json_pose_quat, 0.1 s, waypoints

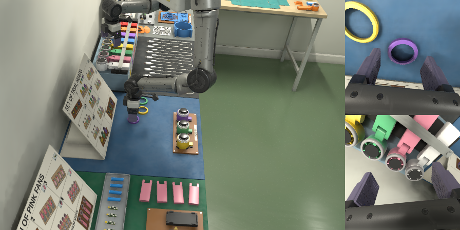R 150 -261 247, 0 -7 -100, -7 99 -7, 94. L 239 87 40, 0 0 -100, 63 78 0, 71. Base. Camera 1015 1210 1182, -52 -57 -64, -78 62 9
{"right": {"position": [0.150, -0.261, 0.247], "rotation": [0.001, -0.035, 0.999, -0.037], "gripper": 0.094}, "left": {"position": [0.239, 0.087, 0.040], "rotation": [0.000, -0.333, -0.943, 0.001], "gripper": 0.071}, "base": [0.000, 0.000, 0.000]}

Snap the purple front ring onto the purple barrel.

{"right": {"rotation": [0.003, -0.035, 0.999, -0.032]}, "left": {"position": [0.240, 0.088, 0.025], "rotation": [0.000, -0.285, -0.959, 0.001]}, "base": [0.000, 0.000, -0.001]}
